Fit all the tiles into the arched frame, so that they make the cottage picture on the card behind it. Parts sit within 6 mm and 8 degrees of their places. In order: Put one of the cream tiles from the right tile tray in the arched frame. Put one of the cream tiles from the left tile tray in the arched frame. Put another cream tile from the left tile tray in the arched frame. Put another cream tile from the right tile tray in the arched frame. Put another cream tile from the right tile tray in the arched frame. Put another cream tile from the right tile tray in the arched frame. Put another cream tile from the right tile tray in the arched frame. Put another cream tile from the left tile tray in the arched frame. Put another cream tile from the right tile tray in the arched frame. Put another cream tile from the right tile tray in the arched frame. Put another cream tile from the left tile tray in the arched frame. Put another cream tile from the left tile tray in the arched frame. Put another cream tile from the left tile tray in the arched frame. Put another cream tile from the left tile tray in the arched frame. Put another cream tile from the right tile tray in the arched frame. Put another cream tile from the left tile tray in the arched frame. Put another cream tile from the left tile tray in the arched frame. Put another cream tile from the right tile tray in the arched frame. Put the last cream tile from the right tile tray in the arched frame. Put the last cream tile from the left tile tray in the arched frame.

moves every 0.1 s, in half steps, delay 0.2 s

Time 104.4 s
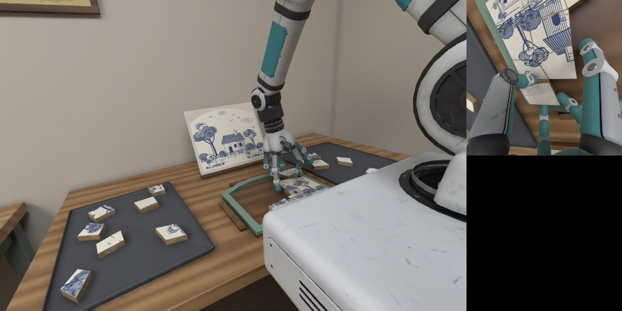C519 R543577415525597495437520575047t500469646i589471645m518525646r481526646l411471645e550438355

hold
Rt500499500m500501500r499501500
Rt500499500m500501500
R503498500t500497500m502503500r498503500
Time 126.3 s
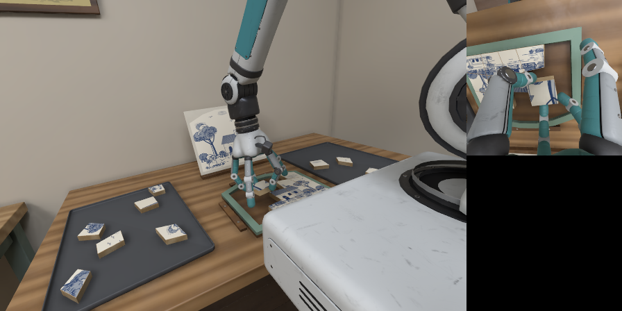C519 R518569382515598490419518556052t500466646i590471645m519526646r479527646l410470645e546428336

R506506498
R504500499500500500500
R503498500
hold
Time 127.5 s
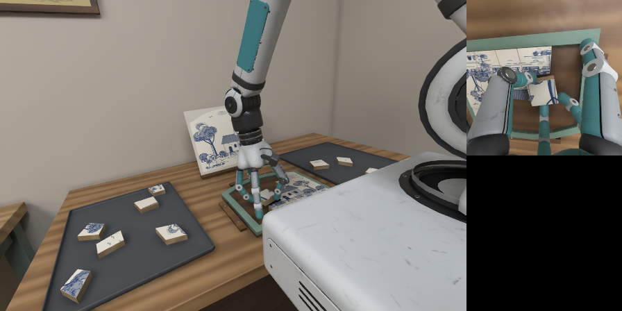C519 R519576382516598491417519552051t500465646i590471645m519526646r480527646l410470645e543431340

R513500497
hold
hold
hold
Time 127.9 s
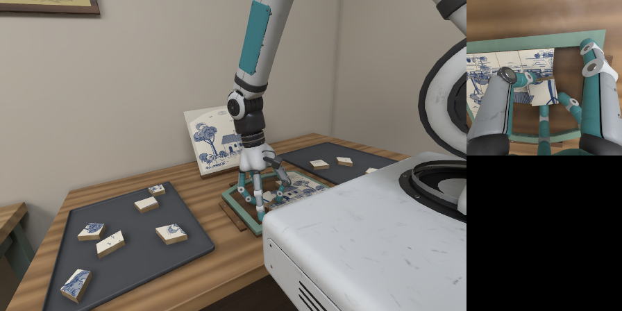C519 R521577381516598491417518552051t500466646i590471645m519526646r480527646l410470645e543431340

Rt500503499m499499500r502497499
Rt500501500m499500500r500499500
Rt500499500m500501500r500501500
Rt500499500m501501500r500501500
Rt500499500r500501500
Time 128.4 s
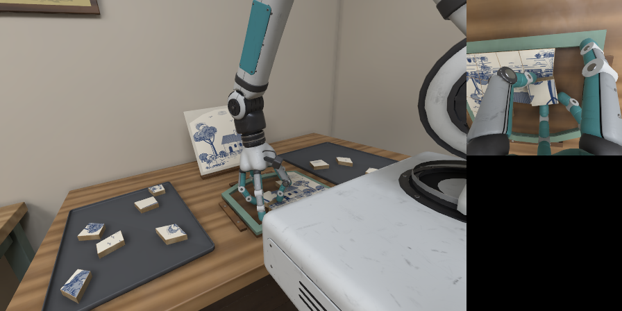C519 R521577381516598491417519552053t500465646i590471645m520527646r479528646l410470645e543431340

Rt500499500m501501500r499501500
Rt500497500i503499499m502504500r498503500l497499499
R503496500t500497500i512496493m503504500l488496493
R503492500t500497500i516495489m503504500r498502500l487496492
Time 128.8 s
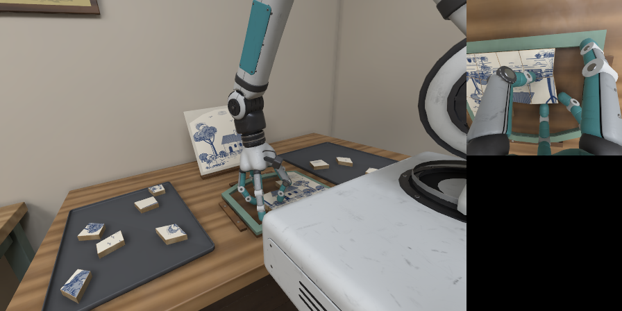C519 R521577381516598491417519552056t500463646i590471645m521528646r479529646l410470645e543431340

R502486499i515495489l487496491
R494474500i512496491r499501500l488496491
R484464500501500502500t500499500l490497492
R463464503503498503500i504498496
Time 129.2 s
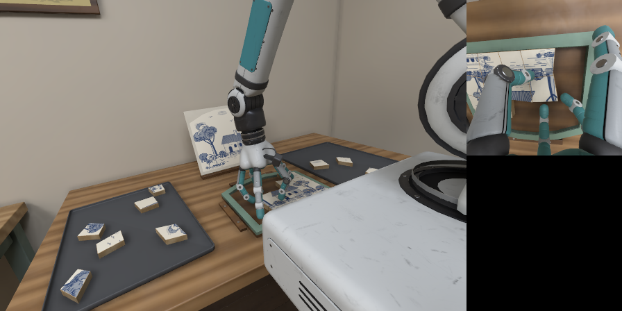C519 R521575381516598491417519552064t500460646i606466635m524532646r477532647l396466636e544430339

R440468504502498506500i502499498
R419478506504500507500l498500498
R407488508505500509500i503499497
R401494511503498510500
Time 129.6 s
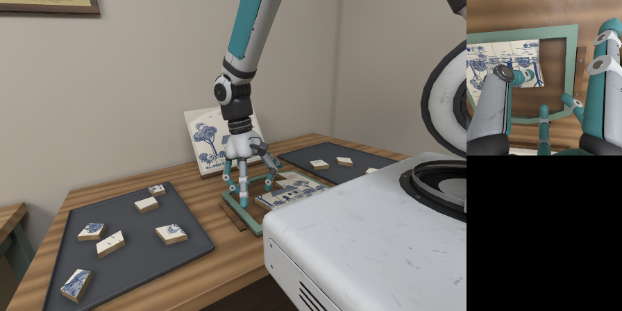C519 R510568382513599493416515552065t500459646i610464631m524533646r476532647l389464631e544429335

R400496509503498510500l497499497
R402498508505498512500
R402498508506498510500
R402498508505498509500
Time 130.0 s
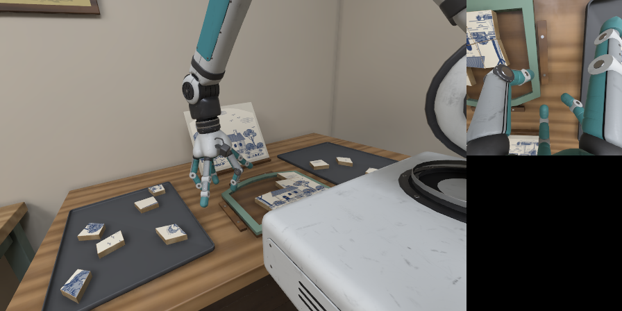C519 R487567385507600496415508551065t500459646i611464631m524533646r476532647l389464631e536432336

R400498509503498510500
R401500511
R401504511501498504500
R400510509501498502500
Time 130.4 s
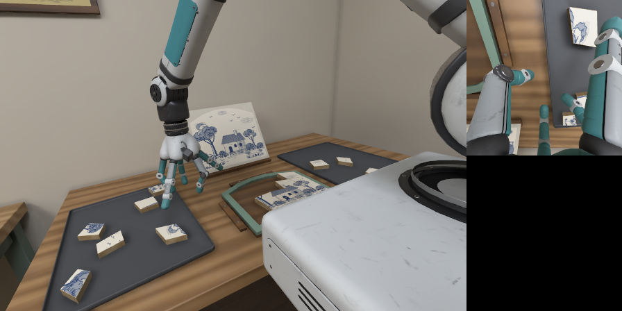C519 R464567387501600500414501550065t500459646i611464631m524533646r476532647l388464630e526438338

R404514508
R419516506
R439516505500498503500
R461514504
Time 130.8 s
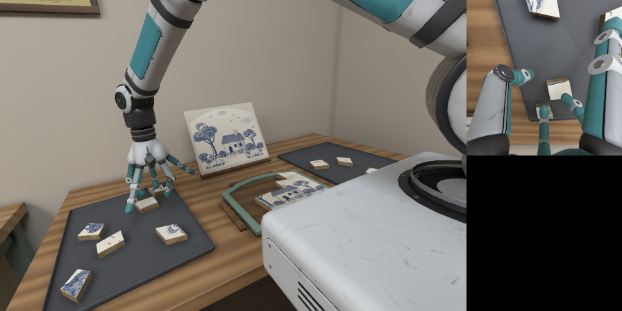C519 R442570389501600500413501550065t500459646i611464631m524533646r476533647l388464630e514449341

R479512503
R492506499
hold
hold
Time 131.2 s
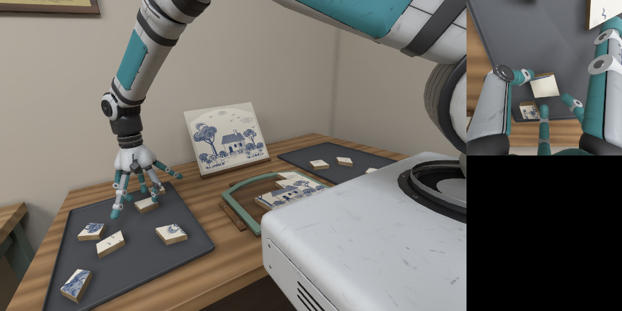C519 R434573390500600500413500549065t500459646i611464631m524533646r476533647l388464630e507457342

hold
R501510502
R497522503
R498524501
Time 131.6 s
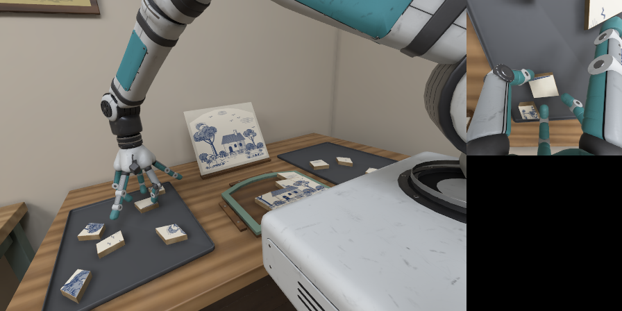C519 R434574390500600500413500549065t500459646i611464631m524533646r476533647l388464630e507457342

R502520499t500501500i502500498m499499500r501499500l499499499
R503512497t500504500m497496500r503496500
R503506500
R503502500t500504500i502499498m497496500r503496500
